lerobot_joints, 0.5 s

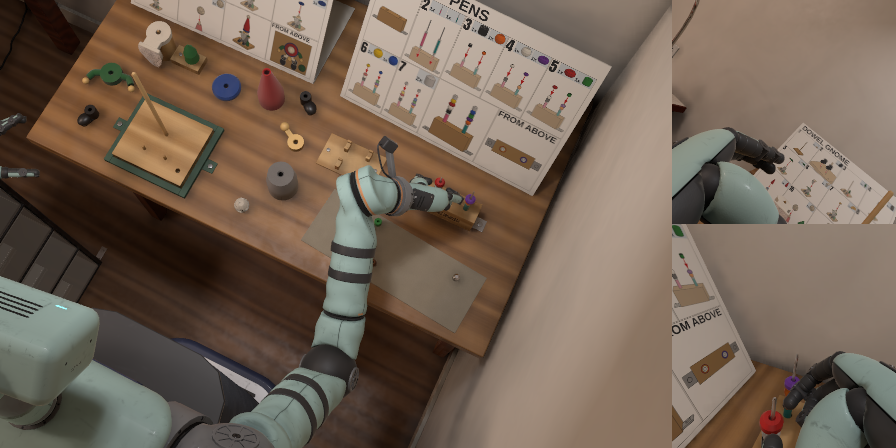R joints 39 13 -5 85 7 -110 145, 626 -307 110, 61 -1 -79, -1 -100 0, 15, tips 14 20 90, 14 59 92, 6 37 61. L joints -35 32 13 137 53 -3 72, 350 330 210, 72 -69 -1, -69 -72 -9, 81, tips 13 10 103, 18 -89 104, 3 -89 105. Torso joints 247. Base. Camera 141 -353 1368, 26 13 -96, 44 -90 -1
{"right_j1.pos": 39.4, "right_j2.pos": 13.2, "right_j3.pos": -5.5, "right_j4.pos": 85.4, "right_j5.pos": 7.2, "right_j6.pos": -109.6, "right_j7.pos": 145.5, "right_grip.pos": 18, "right_thumb_x.pos": 13.9, "right_thumb_y.pos": 20.2, "right_thumb_z.pos": 90.5, "right_index_x.pos": 14.0, "right_index_y.pos": 58.6, "right_index_z.pos": 91.9, "right_middle_x.pos": 5.6, "right_middle_y.pos": 36.6, "right_middle_z.pos": 61.4, "left_j1.pos": -34.8, "left_j2.pos": 32.3, "left_j3.pos": 13.2, "left_j4.pos": 137.0, "left_j5.pos": 52.9, "left_j6.pos": -3.3, "left_j7.pos": 71.6, "left_grip.pos": 100, "left_thumb_x.pos": 12.7, "left_thumb_y.pos": 10.3, "left_thumb_z.pos": 103.3, "left_index_x.pos": 17.8, "left_index_y.pos": -89.0, "left_index_z.pos": 104.3, "left_middle_x.pos": 3.4, "left_middle_y.pos": -89.5, "left_middle_z.pos": 105.3, "t1.pos": 246.9, "forward.pos": 0.0, "left.pos": 0.0, "turn_left.pos": 0.0}

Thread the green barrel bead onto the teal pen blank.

{"right_j1.pos": 28.0, "right_j2.pos": 15.4, "right_j3.pos": -9.7, "right_j4.pos": 99.8, "right_j5.pos": 10.9, "right_j6.pos": -106.1, "right_j7.pos": 137.7, "right_grip.pos": 19, "right_thumb_x.pos": 13.8, "right_thumb_y.pos": 20.3, "right_thumb_z.pos": 90.5, "right_index_x.pos": 13.9, "right_index_y.pos": 58.8, "right_index_z.pos": 91.9, "right_middle_x.pos": 5.6, "right_middle_y.pos": 36.6, "right_middle_z.pos": 61.5, "left_j1.pos": -34.7, "left_j2.pos": 32.3, "left_j3.pos": 13.2, "left_j4.pos": 136.9, "left_j5.pos": 52.9, "left_j6.pos": -3.4, "left_j7.pos": 71.6, "left_grip.pos": 100, "left_thumb_x.pos": 12.7, "left_thumb_y.pos": 10.2, "left_thumb_z.pos": 103.3, "left_index_x.pos": 17.8, "left_index_y.pos": -89.0, "left_index_z.pos": 104.3, "left_middle_x.pos": 3.4, "left_middle_y.pos": -89.4, "left_middle_z.pos": 105.3, "t1.pos": 247.1, "forward.pos": 0.0, "left.pos": 0.1, "turn_left.pos": 0.0}
